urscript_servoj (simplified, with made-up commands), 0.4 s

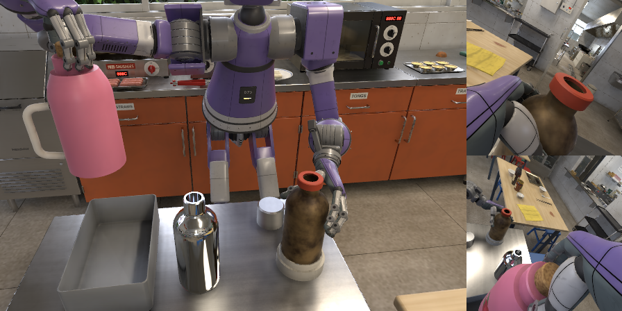R joints 143 74 -74 83 115 -100 -29, 442 -383 482, 0 0 -100, 64 77 0, 54, tips 15 13 124, 21 83 125, 3 82 126, -13 75 122. L joints 30 16 -18 123 11 -51 78, 525 47 164, 41 -78 -47, -88 -47 0, 96, tips 15 18 120, 21 -112 121, 4 -112 122, -12 -112 119. Torso joints 410. Base. Camera 1068 -177 633, -86 11 -50, 13 99 0
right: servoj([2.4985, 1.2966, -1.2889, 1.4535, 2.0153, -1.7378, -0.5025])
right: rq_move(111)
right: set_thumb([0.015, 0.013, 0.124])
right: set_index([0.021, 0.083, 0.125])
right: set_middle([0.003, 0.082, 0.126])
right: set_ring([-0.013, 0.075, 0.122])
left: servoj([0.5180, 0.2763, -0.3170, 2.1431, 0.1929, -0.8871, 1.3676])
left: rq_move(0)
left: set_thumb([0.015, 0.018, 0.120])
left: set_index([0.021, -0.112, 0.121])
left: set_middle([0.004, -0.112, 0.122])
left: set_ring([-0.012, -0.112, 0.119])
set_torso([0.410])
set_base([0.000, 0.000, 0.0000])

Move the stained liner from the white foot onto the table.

right: servoj([2.4992, 1.2959, -1.2884, 1.4528, 2.0156, -1.7386, -0.5020])
right: rq_move(151)
right: set_thumb([0.019, 0.058, 0.109])
right: set_index([0.020, 0.053, 0.119])
right: set_middle([0.004, 0.064, 0.121])
left: servoj([0.5191, 0.2699, -0.3200, 2.1414, 0.1863, -0.8881, 1.3677])
left: set_thumb([0.015, 0.016, 0.120])
left: set_index([0.021, -0.109, 0.121])
left: set_middle([0.004, -0.110, 0.123])
left: set_ring([-0.012, -0.111, 0.119])
